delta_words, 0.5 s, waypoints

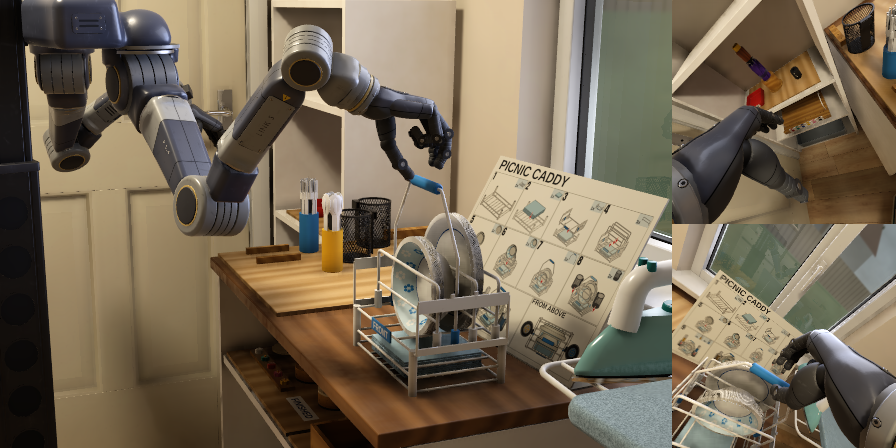R 124 224 1326, 33 94 11, 88 -35 34, 30, tips 15 24 125, 23 69 125, 6 69 126, -10 41 64, -22 40 58. L -295 353 2123, 0 100 0, -83 0 -55, 96, tips 15 12 123, 21 -106 124, 4 -106 125, -13 -107 122, -28 -104 102. Base. Camera 530, 0 23 97, 100 0 0

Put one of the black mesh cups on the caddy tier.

R left 13 down 2 away 61 ccw 5 tipright 1 open 62t500468500i501532500m500532500r500499502l501499502 L right 0 tipaway 0
